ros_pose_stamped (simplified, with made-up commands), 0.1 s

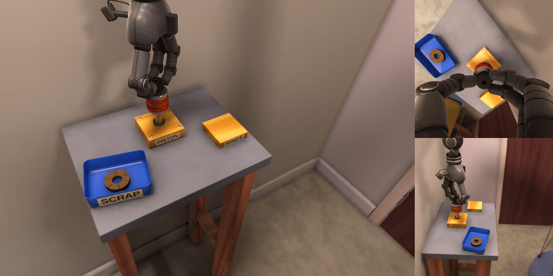R 837 -18 130, 0 -1 -100, 47 -89 0, 19, tips 0 -23 159, 15 19 160, -15 19 160. Camera 428 280 476, 47 -54 -70, -72 -69 5
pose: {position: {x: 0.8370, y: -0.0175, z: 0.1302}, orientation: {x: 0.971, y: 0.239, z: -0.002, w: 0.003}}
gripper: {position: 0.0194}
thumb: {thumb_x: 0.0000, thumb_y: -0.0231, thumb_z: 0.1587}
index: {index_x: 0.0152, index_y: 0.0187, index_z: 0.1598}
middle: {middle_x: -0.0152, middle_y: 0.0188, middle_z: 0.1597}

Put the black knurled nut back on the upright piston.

pose: {position: {x: 0.8372, y: -0.0175, z: 0.1288}, orientation: {x: 1.000, y: 0.024, z: -0.003, w: 0.002}}
gripper: {position: 0.0039}
thumb: {thumb_x: 0.0000, thumb_y: -0.0176, thumb_z: 0.1569}
index: {index_x: 0.0152, index_y: 0.0118, index_z: 0.1564}
middle: {middle_x: -0.0152, middle_y: 0.0109, middle_z: 0.1552}
